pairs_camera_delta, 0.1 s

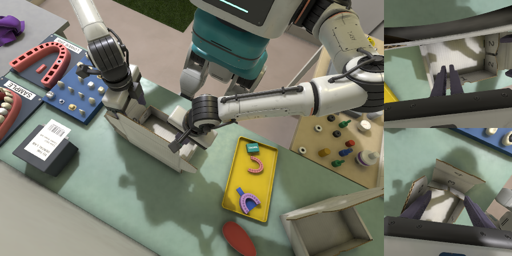R -181 -44 686, 1 44 90, 26 -87 42, 90. L -39 41 692, -27 29 92, -82 -57 -6, 10. Camera 1541, 9 -40 -91

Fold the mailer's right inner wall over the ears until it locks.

R: position x=-2 y=-4 z=-4 rotation rx=+0.6 ry=-4.2 rz=-7.9 grip=+1 | L: position x=-18 y=+4 z=+34 rotation rx=+4.0 ry=-6.0 rz=+3.0 grip=-10
